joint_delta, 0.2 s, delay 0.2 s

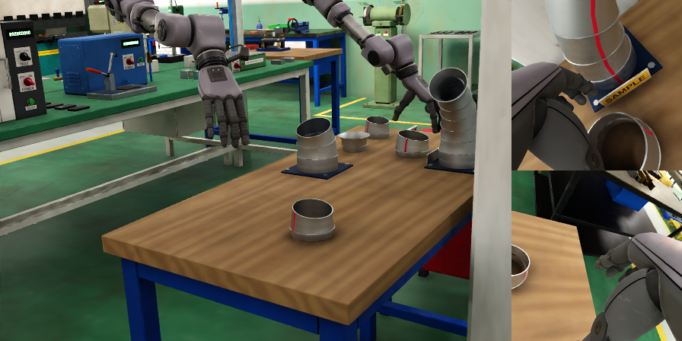R joints 30 -15 52 159 46 -167, 623 1 215, 0 0 -100, 100 0 0, 96, tips 15 -12 123, 26 105 124, 5 106 125, -16 106 122, -40 102 103. L joints -14 40 59 37 -29 23, 256 649 96, -15 -11 -98, -78 -60 19, 96, tips 15 16 121, 26 -109 122, 5 -110 123, -16 -109 120, -41 -105 100. Torso joints 786. Base. Camera 1798 -306 485, -92 28 -28, 30 95 -5

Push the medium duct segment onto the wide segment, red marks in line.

R500500500500500500500 L571442376407540553499t500494503i499508503m500508502r500508501l501505504
